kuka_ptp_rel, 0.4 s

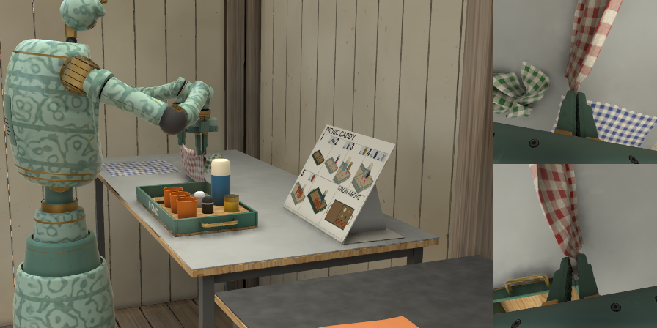R joints 66 26 -62 96 111 -131 16, 488 -126 136, 0 1 -100, 100 2 0, 10. L joints 69 26 -65 95 112 -129 18, 487 119 135, -1 0 -100, -100 -1 1, 2. Torso joints 340. Base. Camera -256 -2447 556, 36 91 -19, 93 -37 0

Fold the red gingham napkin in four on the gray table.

R: PTP_REL {A1 2.23, A2 -1.72, A3 1.13, A4 -4.07, A5 1.76, A6 -1.95, A7 -1.10}
R: GRIP(5.2)
L: PTP_REL {A1 2.69, A2 -1.31, A3 0.39, A4 -4.03, A5 1.88, A6 -1.04, A7 -1.63}
L: GRIP(1.0)
